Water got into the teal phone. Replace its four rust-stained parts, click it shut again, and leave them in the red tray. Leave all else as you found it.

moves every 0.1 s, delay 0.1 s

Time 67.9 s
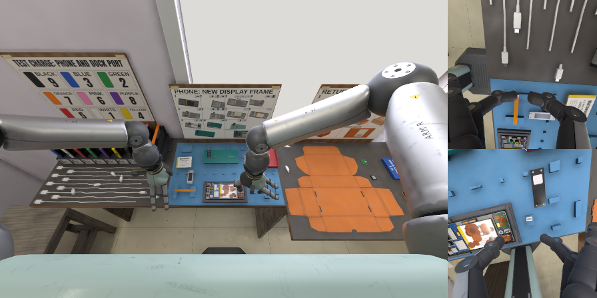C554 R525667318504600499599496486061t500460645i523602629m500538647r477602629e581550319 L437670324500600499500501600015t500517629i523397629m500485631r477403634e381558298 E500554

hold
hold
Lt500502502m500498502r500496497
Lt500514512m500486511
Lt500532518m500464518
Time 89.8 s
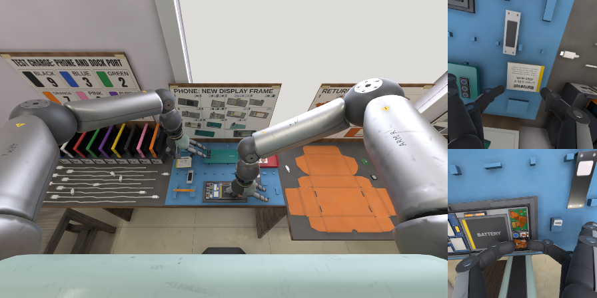C554 R516677316499600500600501500018t500480629i523598633m500515630r477601631e575558320 L450668360500600499401500489061t500540645i523397629m500462647r477397629e404566312 E500554

Rt500505498i500493505m500494497r500493506
Ri500494505r500494505
Ri500495503r500493505
R500498499i500495503
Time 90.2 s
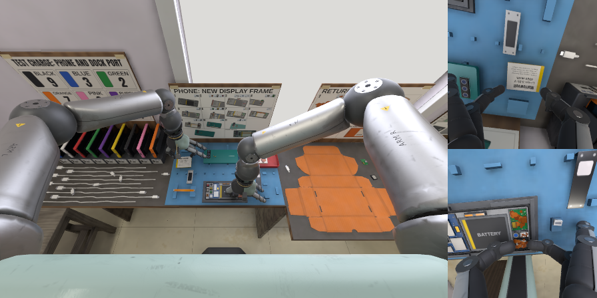C554 R516677316499600500600501500018t500480629i523591639m500515630r477593637e575558320 L450668360500600499401500489061t500540645i523397629m500462647r477397629e404566312 E500554

R500497499
Ri500494503
R501498499
Ri500495503
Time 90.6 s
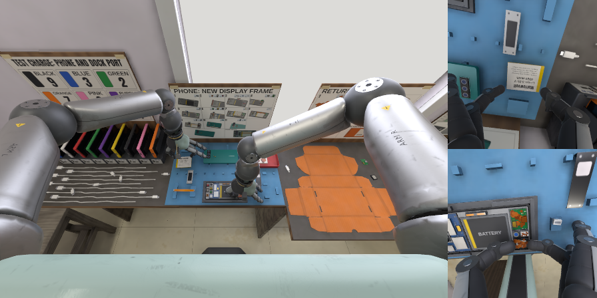C554 R516676316499600500600501500018t500480629i523584642m500515630r477584643e575558320 L450668360500600499401500489061t500540645i523397629m500462647r477397629e404566312 E500554

Ri500495503
hold
hold
R500492499500501500500
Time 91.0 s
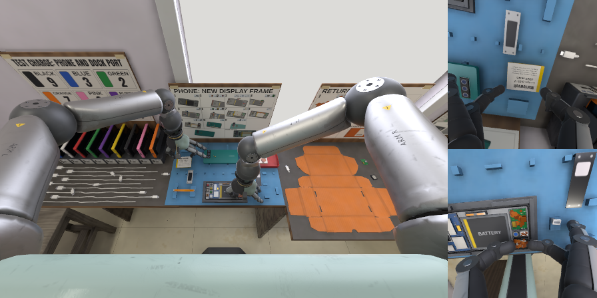C554 R516676316499600500600501500018t500480629i523580645m500515630r477584643e575558320 L450668360500600499401500489061t500540645i523397629m500462647r477397629e404566312 E500554

R501484501500504499500
R508482509500513499500e507487499
R517486518500521499500e515488497
R523492526500525499500
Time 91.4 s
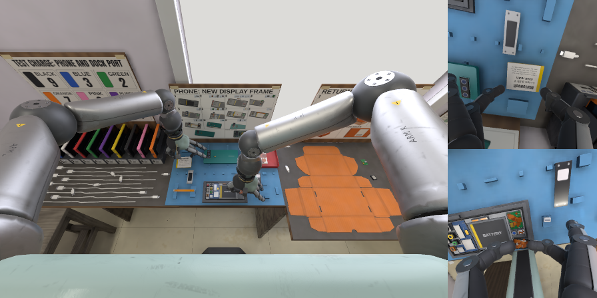C554 R520671320500600500598500482018t500480629i523580645m500515630r477584643e579554320 L450668360500600499401500489061t500540645i523397629m500462647r477397629e404566312 E500554

R525497531499527499500
R526499533499529499500
R527499532500529499500
R527499531500528499500
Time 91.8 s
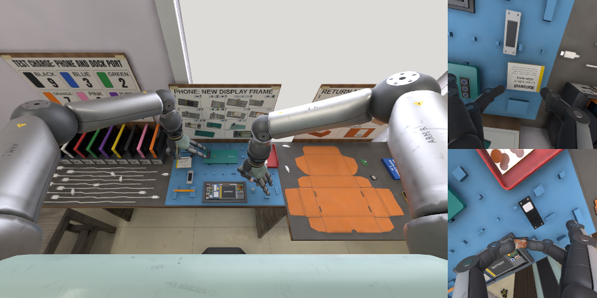C554 R531670334502600498582498443018t500480629i523580645m500515630r477584643e587554317 L450668360500600499401500489061t500540645i523397629m500462647r477397629e404566312 E500554

R527499532500528499500
R526499531499528499500
R527499532499529499500
R526499532500528499500
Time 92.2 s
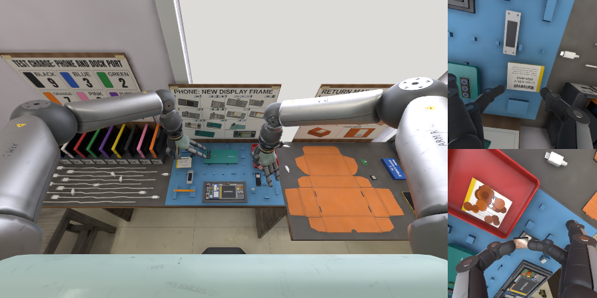C554 R542670348502600496550495414018t500480629i523580645m500515630r477584643e591556316 L450668360500600499401500489061t500540645i523397629m500462647r477397629e404566312 E500554

R526499532500528499500
R524500529499526500500
R521500526499524500500
R515503518500519500500
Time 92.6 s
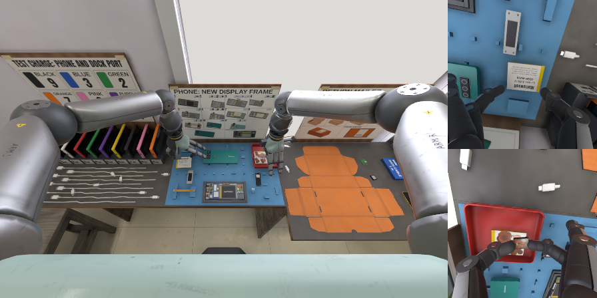C554 R553670362501600493512493401018t500480629i523580645m500515630r477584643e590559315 L450668360500600499401500489061t500540645i523397629m500462647r477397629e404566312 E500554

R508506509500512500500
R504504504500506500500
hold
hold
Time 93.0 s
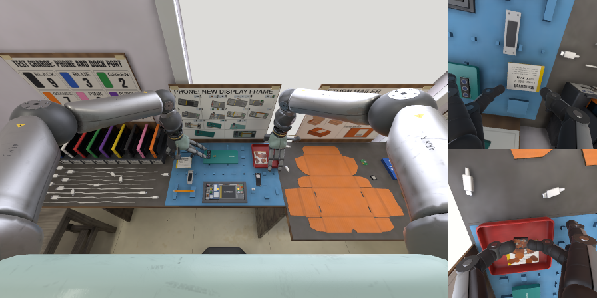C554 R555672365500600493500493400018t500480629i523580645m500515630r477584643e589561315 L450668360500600499401500489061t500540645i523397629m500462647r477397629e404566312 E500554

hold
hold
R500504498
R501509498
R501512498500501499500
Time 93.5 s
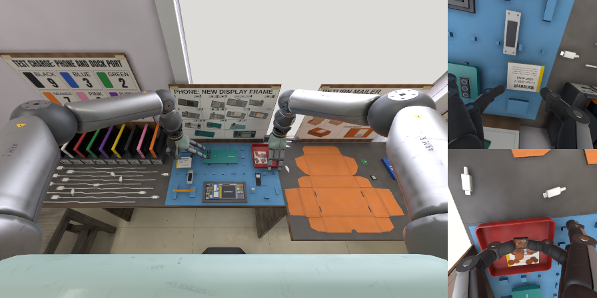C554 R555674364500600493500493400018t500480629i523580645m500515630r477584643e589563316 L450668360500600499401500489061t500540645i523397629m500462647r477397629e404566312 E500554

R501511499
R500509499501500500500
R499506499
hold
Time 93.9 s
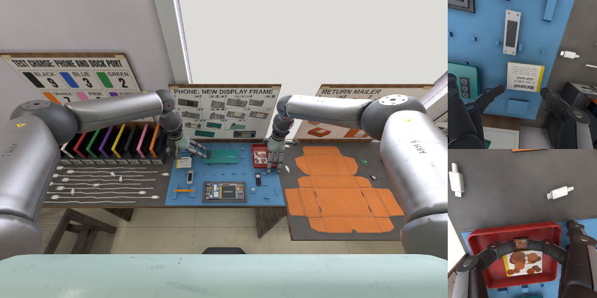C554 R556679365500600494499494400018t500480629i523580645m500515630r477584643e588565315 L450668360500600499401500489061t500540645i523397629m500462647r477397629e404566312 E500554

R500500499
hold
hold
hold
hold
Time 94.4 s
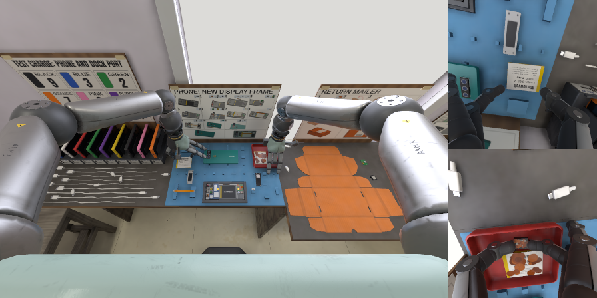C554 R556679365500600493500493400018t500480629i523580645m500515630r477584643e587565316 L450668360500600499401500489061t500540645i523397629m500462647r477397629e404566312 E500554

Rt500502499i500500499m500497499r500503499
Rt500499500i500501500m500499500r500501500
Ri500500501m500501500
Ri500499501r500498501
Rt500498500i500500499m500502500
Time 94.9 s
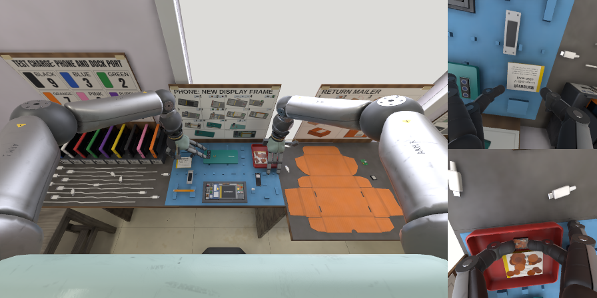C554 R556679365500600494500494400019t500479629i523581645m500516630r477584643e587565316 L450668360500600499401500489061t500540645i523397629m500462647r477397629e404566312 E500554

Rt500498500i500502499m500503500r500499500
R500498499m500504500r500502499
R500497499i500503498m500503500r500502499
Ri500505497r500506496
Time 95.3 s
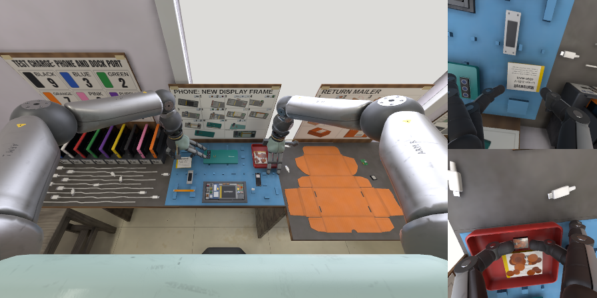C554 R556679365500600494500494400024t500478629i523585643m500519631r477585642e588565316 L450668360500600499401500489061t500540645i523397629m500462647r477397629e404566312 E500554

Ri500508494r500511493
Ri500516489
Rt500501500i500515489r500511492
R500498498t500503500i500514489m500498500r500510492
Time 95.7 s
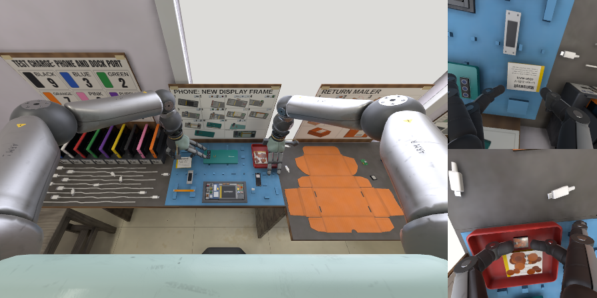C554 R556679365500600494500494400024t500478629i523594637m500520631r477595635e588565316 L450668360500600499401500489061t500540645i523397629m500462647r477397629e404566312 E500554

R499490497t500506500m500495500
R496483494
R487485483t500500499m500499500e505490500
R477491471501500500500t500502499i500499501m500496498r500499501e506493499
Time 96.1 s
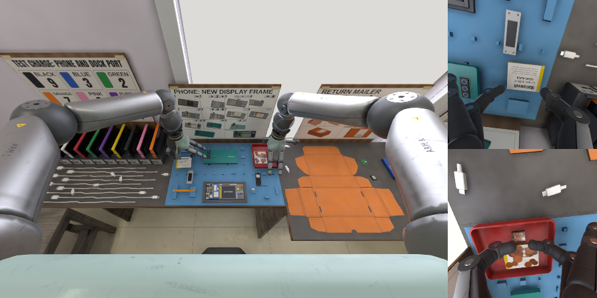C554 R553673361500600494499494400016t500482629i523602630m500516631r477602630e590561315 L450668360500600499401500489061t500540645i523397629m500462647r477397629e403566312 E500554

R470496463t500501500i500500499m500499500r500500499
R466498459502500500500t500499500m500498499
R465500457t500502499i500499501m500495499r500499501
R465500458501500500500t500499500i500503498m500500501r500503498
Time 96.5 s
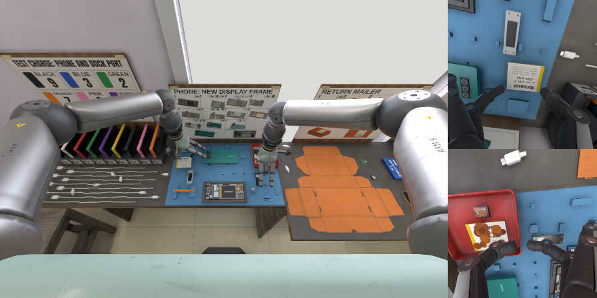C554 R539672345500600497499497400014t500482629i523599632m500514630r477599632e593562314 L450668360500600499401500489061t500540645i523397629m500462647r477397629e404566312 E500554

R464500457501500500500t500502499i500503498m500498499r500503498 L500500499
R465500459502500500500t500501501i500503497m500503501r500503497
R468500460
R472500465501500501500m500502501e481504506
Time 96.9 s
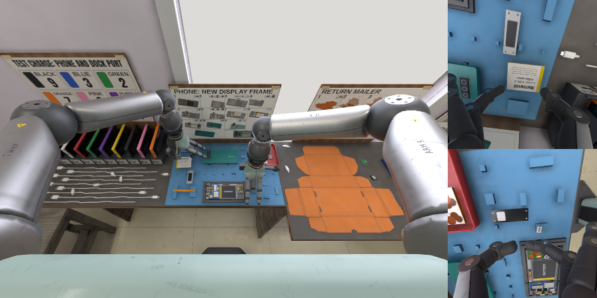C554 R524673327500600499499499400013t500483629i523602630m500514630r477602630e587565316 L450668360500600499401500489061t500540645i523397629m500462647r477397629e404566312 E500554

R479500475e484502505
R486500483e488504503
R493500491500500500500e494505501
R498500496
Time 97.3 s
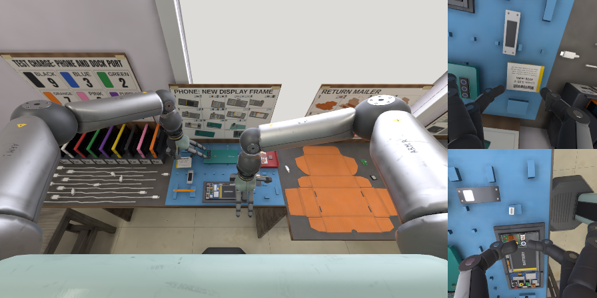C554 R517673319500600500499500400013t500484629i523602629m500514630r477602629e582567317 L450669360500600499401500489061t500540645i523397629m500462647r477397629e404566312 E500554

hold
hold
hold
R501504500500499500500
R502508500
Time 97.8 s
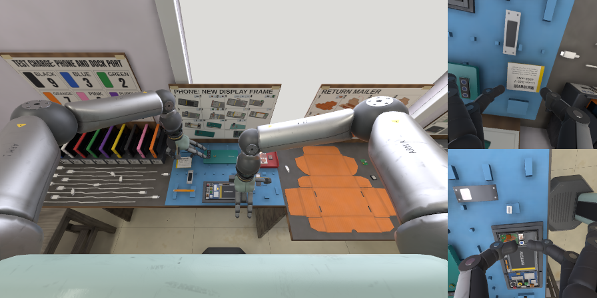C554 R517674319500600500500500400013t500484629i523602629m500514630r477602629e582567317 L450668360500600499401500489061t500540645i523397629m500462647r477397629e404566312 E500554

R501509500
R501508500
R501506499
R501504499
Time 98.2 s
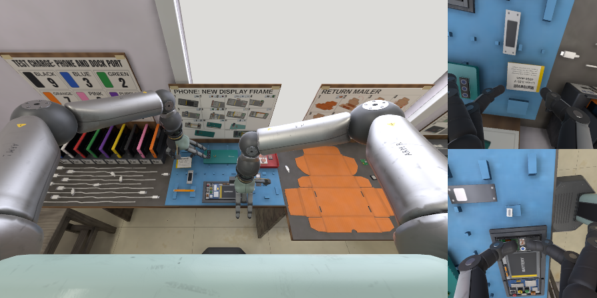C554 R518677319500600500500500400013t500484629i523602629m500514630r477602629e582570317 L450668360500600499401500489061t500540645i523397629m500462647r477397629e404566312 E500554

hold
hold
hold
Rt500502500m500497500
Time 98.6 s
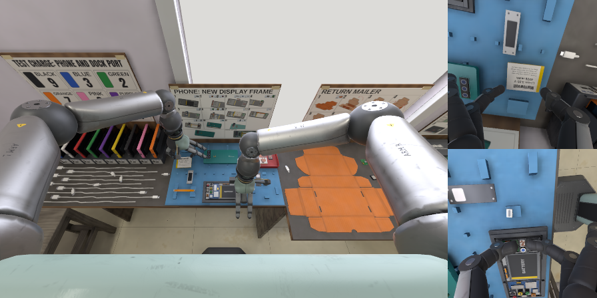C554 R518678320500600500500500400013t500484628i523602629m500514630r477602629e582570317 L450668360500600499401500489061t500540645i523397629m500462647r477397629e404566312 E500554

Rt500504500m500495500
Rt500504501
Rt500504501m500495500
Rt500503501m500495500
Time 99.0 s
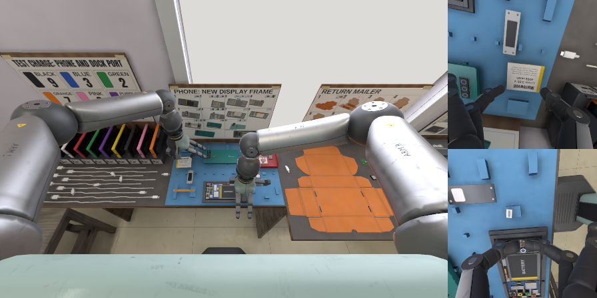C554 R518678320500600500500500400004t500488628i523602629m500510631r477602629e582570317 L450668360500600499401500489061t500540645i523397629m500462647r477397629e404566312 E500554

Rt500503500m500495500
Rt500500499m500498499
R500501499t500502498i500496504m500496497r500496504
Ri500494505r500494505
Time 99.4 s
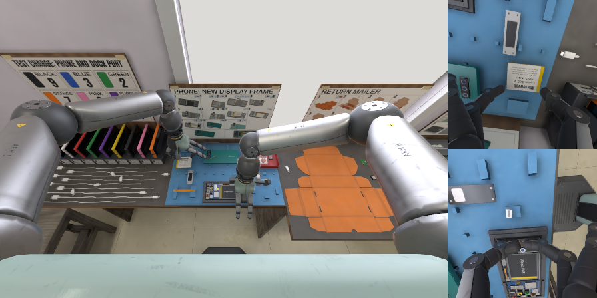C554 R518678320500600500500500400002t500488629i523602630m500508631r477602630e582570317 L450668360500600499401500489061t500540645i523397629m500462647r477397629e404566312 E500554

Rt500503498i500494505m500495497r500494505
Ri500494505r500494505
R501499499i500494505r500494505
R501498499i500493505r500494505
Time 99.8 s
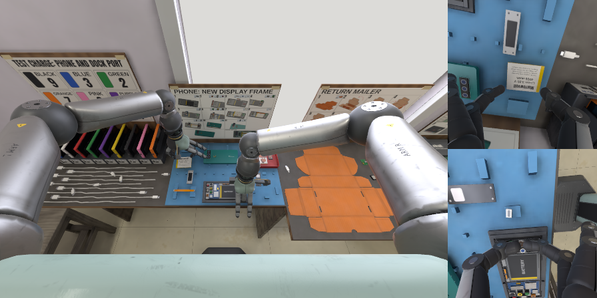C554 R518678320500600500500500400002t500488628i523595635m500509630r477595635e582570317 L450668360500600499401500489061t500540645i523397629m500462647r477397629e404566312 E500554

R500498499i500498502r500498502
R500497499t500504498i500499501m500494497r500498501
Ri500497502r500498501
hold
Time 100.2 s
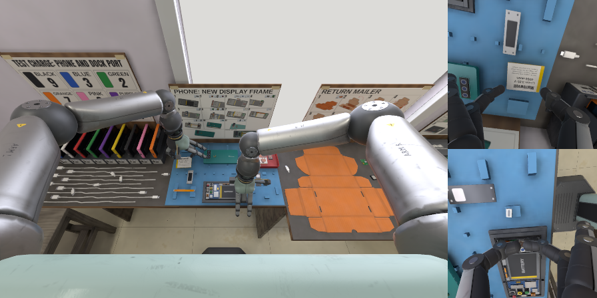C554 R518677319500600500500500400002t500488629i523592638m500508630r477589640e582569317 L450668360500600499401500489061t500540645i523397629m500462647r477397629e404566312 E500554

Ri500497502r500501500
hold
hold
R500492499
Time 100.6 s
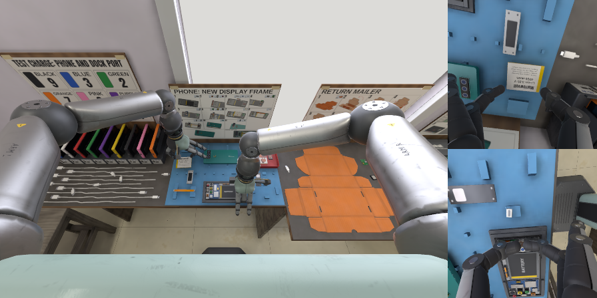C554 R518677319500600500500500400002t500489629i523586642m500508630r477588640e582569317 L450668360500600499401500489061t500540645i523397629m500462647r477397629e404566312 E500554

R501484501r500498501
R506482511
R512485523499500500500
R517491534498500500500r500497502
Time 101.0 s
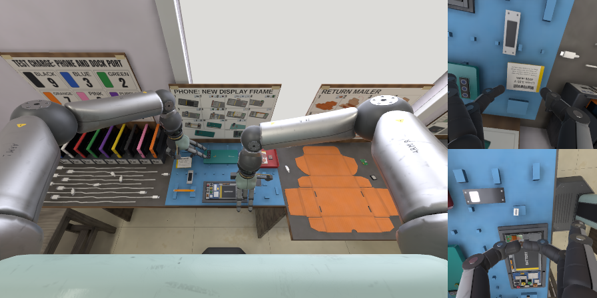C554 R520671325500600500500500400002t500489629i523587642m500508630r477587641e585565317 L450668360500600499401500489061t500540645i523397629m500462647r477397629e404566312 E500554

R520496541498500500500
R521498544498500500500
R522499545e497493502
R521499544499500500500r500501499
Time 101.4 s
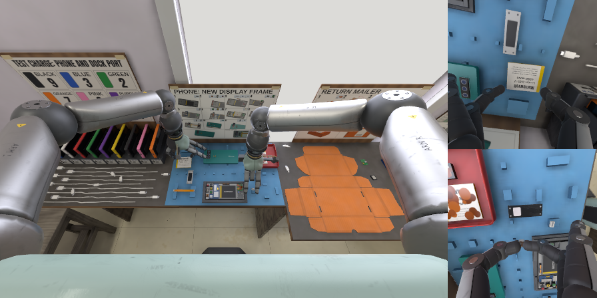C554 R529670343500600496500496400002t500489629i523587642m500508630r477584643e586562317 L450668360500600499401500489061t500540645i523397629m500462647r477397629e404566312 E500554

R521499543499500500500
R518499537499500500500
R516499533499500500500m500494498r500498501
R512500524
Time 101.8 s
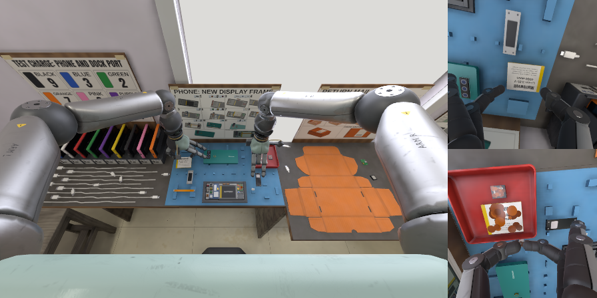C554 R537670361500600494500494400002t500489629i523587642m500508630r477585642e581561318 L450669360500600499401500489061t500540645i523397629m500462647r477397629e404566312 E500554

R508501515
R504501506m500494497r500497501
hold
hold
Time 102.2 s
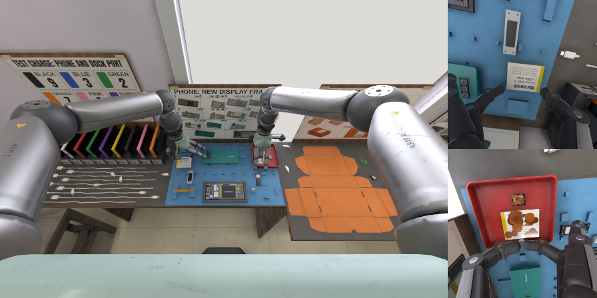C554 R539671365500600493500493400002t500488629i523587642m500508631r477581644e579562319 L450669360500600499401500489061t500540645i523397629m500462647r477397629e404566312 E500554

Rr500497501
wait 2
R499504498
R499509498
R499511498499500499500
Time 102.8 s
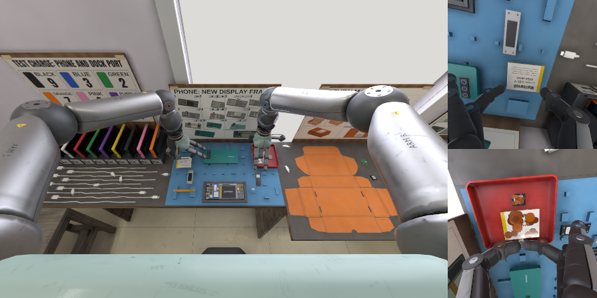C554 R539672365500600494500494400002t500488629i523587642m500508631r477579645e578563319 L450669360500600499401500489061t500540645i523397629m500462647r477397629e404566312 E500554

R500510499
R499508498
R500506498
hold
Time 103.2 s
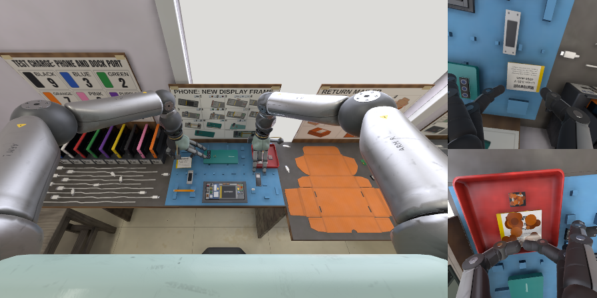C554 R538677365501600492500492400002t500488629i523587642m500508631r477579645e576566319 L450669360500600499401500489061t500540645i523397629m500462647r477397629e404566312 E500554

hold
R500499499
hold
Rt500503498i500501499m500496497
Rt500501499i500501500m500498499
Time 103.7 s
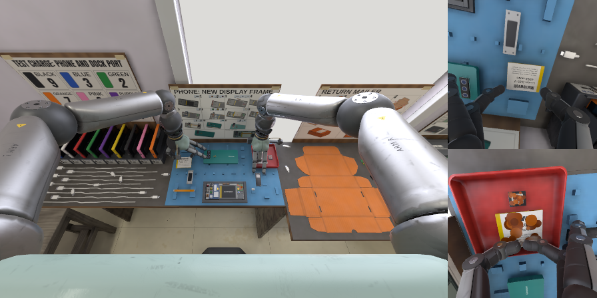C554 R538677365501600493500493400002t500488629i523586642m500508631r477579645e576566319 L450669360500600499401500489061t500540645i523397629m500462647r477397629e404566312 E500554

Rt500499500m500501500
Ri500501499
Rt500498500m500502500
Rt500496500i500506496m500505500r500509495
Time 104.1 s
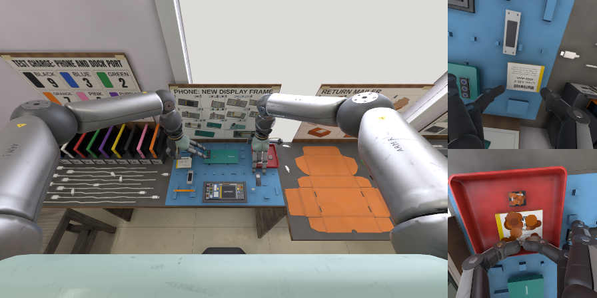C554 R538677365501600493500493400004t500488629i523586642m500509631r477579645e576566319 L450669360500600499401500489061t500540645i523397629m500462647r477397629e404566312 E500554

Rt500495500i500511492m500506500r500514492
R500498499t500497500i500512492r500514492
R500497499i500510492r500512492
Ri500507494r500510493
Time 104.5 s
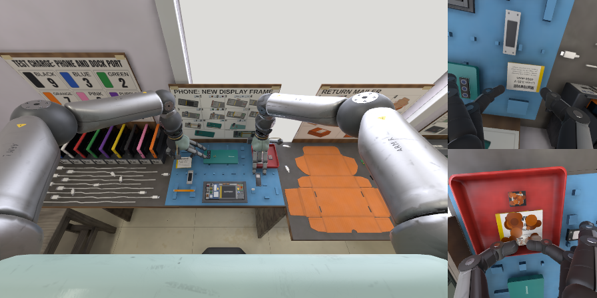C554 R538677365501600493500493400013t500484629i523598633m500514631r477593637e576566319 L450669360500600499401500489061t500540645i523397629m500462647r477397629e404566312 E500554

Rr500508494
Rr500506495
Rr500504497
R501498498
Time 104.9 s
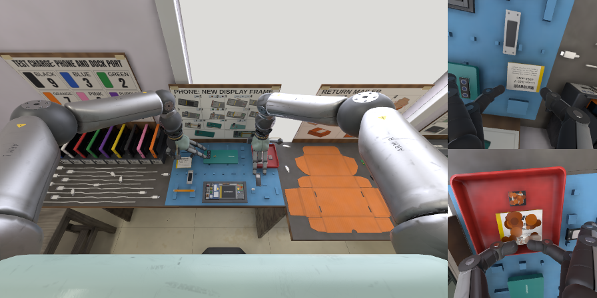C554 R538677365501600493500493400014t500484629i523599633m500515631r477601630e576565319 L450669360500600499401500489061t500540645i523397629m500462647r477397629e404566312 E500554

R499492496
R496487491i500504496
R490489480501500500500
R485494468502500501500
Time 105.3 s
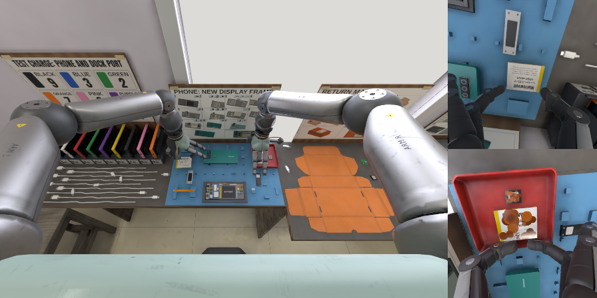C554 R536673361501600493500493400014t500484629i523599633m500515631r477602629e579563318 L450669360500600499401500489061t500540645i523397629m500462647r477397629e404566312 E500554

R481498459502500500500
R478499455502500500500e505501499
R476500453
R476500454502500500500
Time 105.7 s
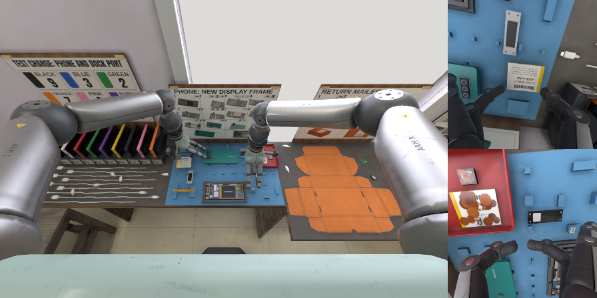C554 R527672342500600497500497400014t500484629i523598633m500515631r477602629e584563317 L450668360500600499401500489061t500540645i523397629m500462647r477397629e404566312 E500554

R478500458502500500500
R482500464
R486501472501500501500
R491502481
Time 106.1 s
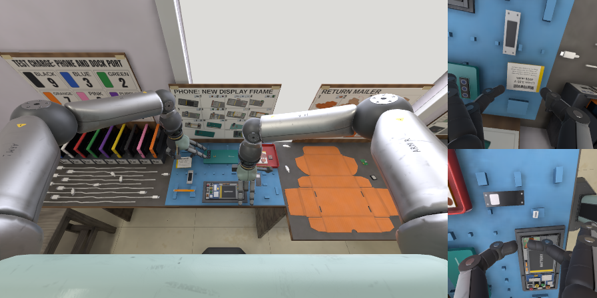C554 R519673327500600500500500400014t500484629i523598633m500515631r477602629e583566317 L450668360500600499401500489061t500540645i523397629m500462647r477397629e404566312 E500554

R496501490
R499500497
hold
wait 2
R500503499
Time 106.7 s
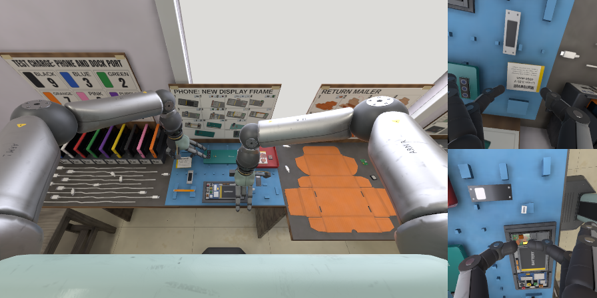C554 R517673325500600500500500400014t500484629i523598633m500515631r477602629e582567317 L450668360500600499401500489061t500540645i523397629m500462647r477397629e404566312 E500554

R500508499
R501509499
R501508500
R500506499
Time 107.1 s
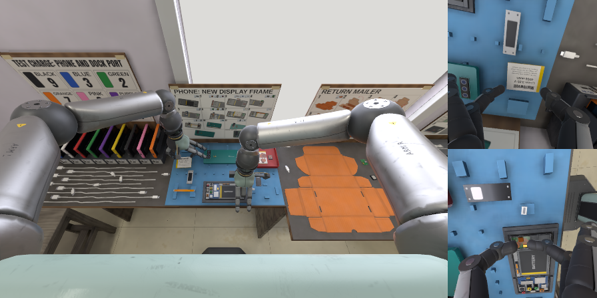C554 R518676325500600500500500400014t500484629i523598633m500515631r477602629e582569317 L450668360500600499401500489061t500540645i523397629m500462647r477397629e404566312 E500554

R500504499
R500502499
hold
hold
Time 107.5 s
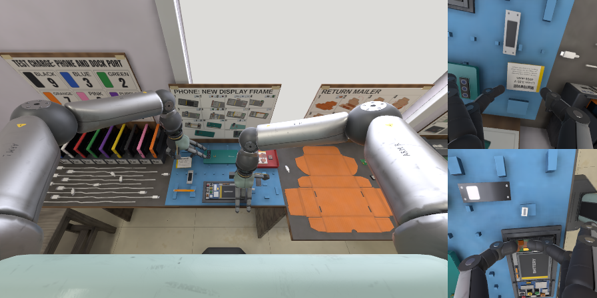C554 R517678325500600500500500400013t500484629i523598633m500514630r477602629e581570317 L450668360500600499401500489061t500540645i523397629m500462647r477397629e404566312 E500554

hold
Rt500503500m500497500
Rt500504500m500495500
hold
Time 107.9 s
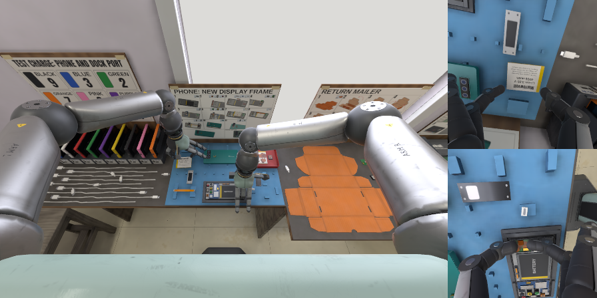C554 R517678325500600500500500400011t500485628i523598633m500513630r477602629e581570317 L450668360500600499401500489061t500540645i523397629m500462647r477397629e404566312 E500554

Rt500504501m500496501
Rm500496501
Rt500498501m500496501
R501500499t500500499i500504497m500498498
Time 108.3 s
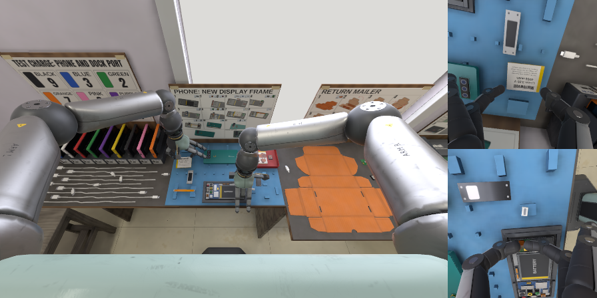C554 R517678325500600500500500400004t500488629i523598633m500509631r477602629e581570317 L450668360500600499401500489061t500540645i523397629m500462647r477397629e404566312 E500554

Rt500502498i500501499m500496497r500497503
Ri500498501r500494505
Rt500504498i500495504m500495498r500493506
Ri500494505r500494505
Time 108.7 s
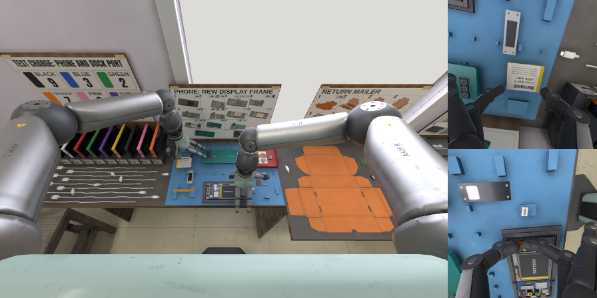C554 R517678325500600500500500400004t500487628i523598633m500509630r477599633e581570317 L450668360500600499401500489061t500540645i523397629m500462647r477397629e404566312 E500554

R501499499i500494505r500495504
R501498499r500497502
R501497499i500498501
Rt500503499m500496498r500499501
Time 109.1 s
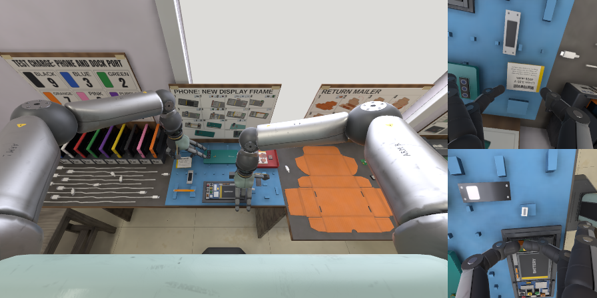C554 R518678325500600500500500400003t500487629i523592638m500508630r477593637e582570317 L450668360500600499401500489061t500540645i523397629m500462647r477397629e404566312 E500554

Rr500497502
R500499499
Rt500503498r500498501
Rr500498501
